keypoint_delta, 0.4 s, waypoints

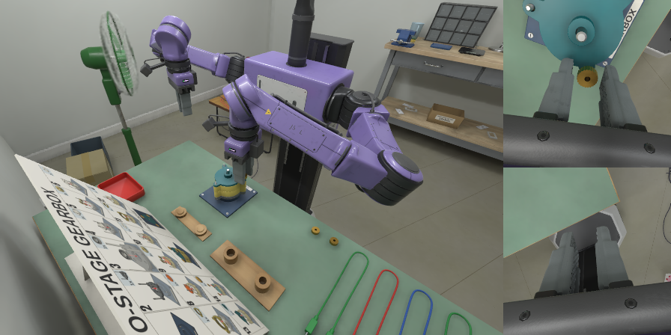R -201 349 700, 0 100 0, -53 0 85, 22. L -8 411 463, 0 100 0, 50 0 87, 29. Camera 501, 2 64 77, 100 -3 0

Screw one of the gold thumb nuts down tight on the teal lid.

R500500500 L500499499451501502549501502
